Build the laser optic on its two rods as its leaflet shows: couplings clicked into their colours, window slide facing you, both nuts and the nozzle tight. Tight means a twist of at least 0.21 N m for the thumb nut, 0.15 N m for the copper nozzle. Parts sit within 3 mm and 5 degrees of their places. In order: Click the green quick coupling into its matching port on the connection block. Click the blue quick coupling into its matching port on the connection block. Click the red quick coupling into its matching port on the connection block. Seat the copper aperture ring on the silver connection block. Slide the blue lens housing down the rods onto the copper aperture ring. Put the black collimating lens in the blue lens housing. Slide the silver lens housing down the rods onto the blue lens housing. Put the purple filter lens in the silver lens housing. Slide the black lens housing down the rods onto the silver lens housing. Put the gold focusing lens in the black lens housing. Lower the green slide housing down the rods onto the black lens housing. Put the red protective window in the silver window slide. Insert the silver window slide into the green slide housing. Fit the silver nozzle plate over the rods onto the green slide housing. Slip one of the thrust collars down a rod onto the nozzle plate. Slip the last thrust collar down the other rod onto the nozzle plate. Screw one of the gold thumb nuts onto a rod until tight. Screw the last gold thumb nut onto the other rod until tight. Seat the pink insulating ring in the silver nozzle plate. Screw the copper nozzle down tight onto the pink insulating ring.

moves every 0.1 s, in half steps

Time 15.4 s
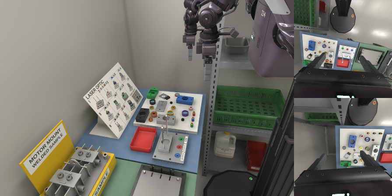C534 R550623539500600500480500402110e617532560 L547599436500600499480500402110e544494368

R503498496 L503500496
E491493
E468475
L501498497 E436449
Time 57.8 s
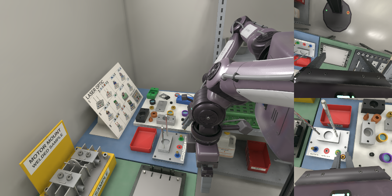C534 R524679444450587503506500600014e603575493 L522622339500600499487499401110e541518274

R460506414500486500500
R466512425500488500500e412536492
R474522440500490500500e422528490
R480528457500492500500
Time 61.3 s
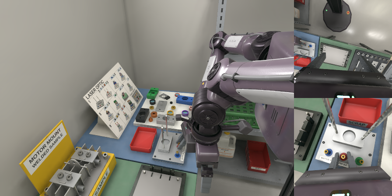C534 R516692427450587498496500600025e579589490 L522622339500600499487500401110e541517274

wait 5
R503498500
hold
hold
R501500499
R501496499
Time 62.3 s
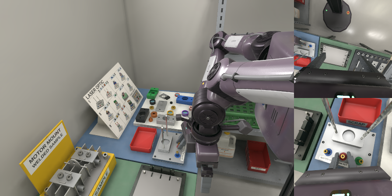C534 R516692427450587498496500600025e579589490 L522622339500600499487500401110e541517274

R501482499
R501466501
R503458508500504500500
R505460521500508500527
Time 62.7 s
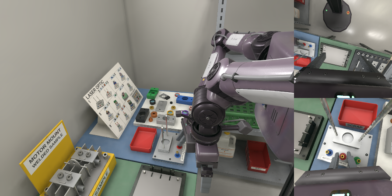C534 R517686428450587499497500600025e582586491 L522622339501600499487500401110e541517274

R503472541500512500500
R506488558500518500500
R507496578500524500500
R507498595500530500500
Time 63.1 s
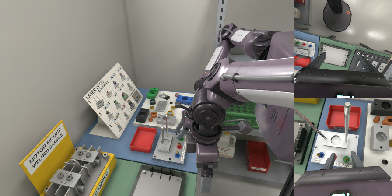C534 R517683441450587505510500600052e590581493 L522622339501600499487500401110e541517274

R502498603500532500500
R494498604500534500500
R478498597501536501500
R464498592503536500500
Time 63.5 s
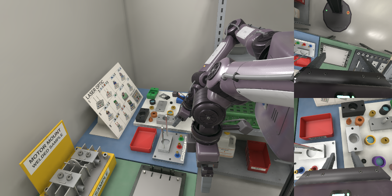C534 R516683461453587516532500595052e597578494 L522622339500600499487500401110e541517274

R448496582501534499500
R435496576500534500500
R429498570500534500500e430512492
R429496565500532500500
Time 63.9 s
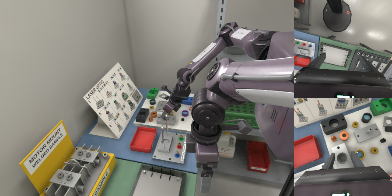C534 R502683481460587529558500581052e587580493 L522622339500600499487499401110e541518274

R433494557501528501500
R446498546501524499500
R461496532501518499500
R478496521501512501500
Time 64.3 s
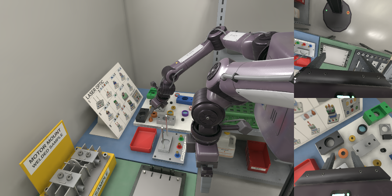C534 R489683492466587536572500569052e575583490 L521622339501600499487499401110e542518274

R489496509
hold
hold
hold
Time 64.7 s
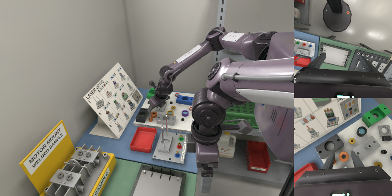C534 R487682493466587537574500568052e573583490 L522622339500600499487499401110e542518273

R503508500
R504520501
R506526500
R503528497500500500500
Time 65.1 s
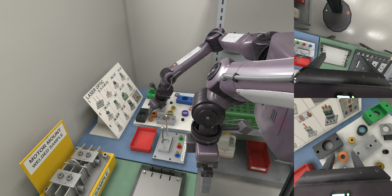C534 R488686494466587537574500568052e573585489 L522622339500600499487499401110e542518274

R501522499
R501516499
hold
R503500497
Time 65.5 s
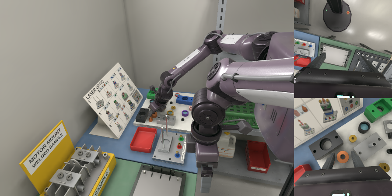C534 R488690494466587537574500568052e571586488 L522622339501600499487499401110e542518274

R503498497500500500460
R503498497500500500460
R501498499500500500460
R501498499500500500460
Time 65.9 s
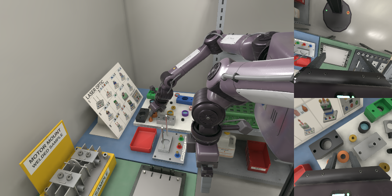C534 R488691493466587537574500568039e571586488 L522622339500600499487500401110e542518274

R503498500500500500490
R503498500500500500490
R501498499500500500490
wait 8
R500496497
hold
hold
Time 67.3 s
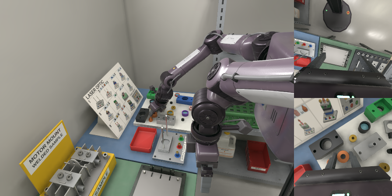C534 R488690494466587537574500568039e571586488 L522622339501600499487499401110e542518274

hold
R503480497
R503462497
R506448497
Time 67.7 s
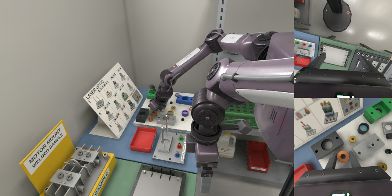C534 R488687493466587536574500568039e572585489 L522622339501600499487499401110e542518273

R514444491501498501500
R529456481500494500500
R544474470500490500500
R561488461501486499500
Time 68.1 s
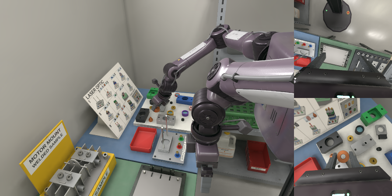C534 R493678490464587535571500571039e580581492 L522622339501600499487500401110e542518273

R572496452501484499500
R574498441500482500500
R568500430500480500500
R557502419500480500500
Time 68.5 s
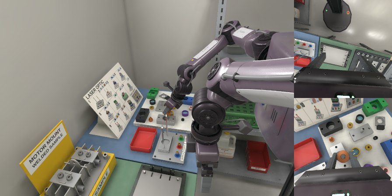C534 R509678478461587531560499580039e592578494 L522622339500600499487499401110e542518273

R541502409500480500500
R524502402500480500500
R511502398500480500500e459514497
R504502397500480500500e442518489
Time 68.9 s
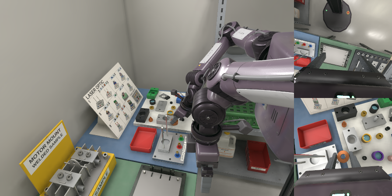C534 R515679457456587524547499588039e589580493 L522622339501600499487499401110e541518274

R498500397500480500500e435524488
R500502404500482500500e434528482
R496500414499484501500e436524478
R481504433499486501500e438522475
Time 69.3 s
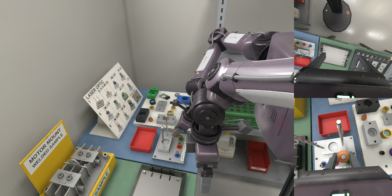C534 R514680436453587518535500594039e575586490 L522622339501600499487499401110e542518274

R463508455500490500500e444520475
R451512482
R448512503500498500500
R458508510
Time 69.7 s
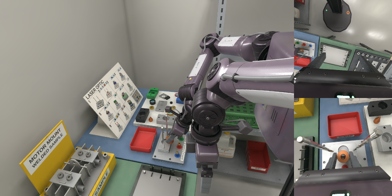C534 R503683431453587516531499595039e566589486 L521622339501600499487500401110e541518274

R472502509
R487500505
hold
hold
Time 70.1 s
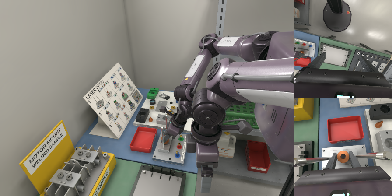C534 R499683433452587515530500595039e565589485 L522622339500600499487500401110e541518274

hold
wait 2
R503498500
R504498501
hold
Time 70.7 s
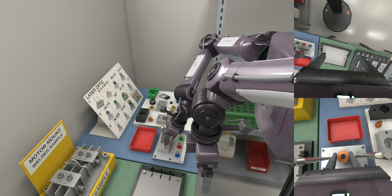C534 R500683433452587515530500595039e565589485 L522622339501600499487500401110e541518274

hold
hold
R503502497
R506506497
R504510498
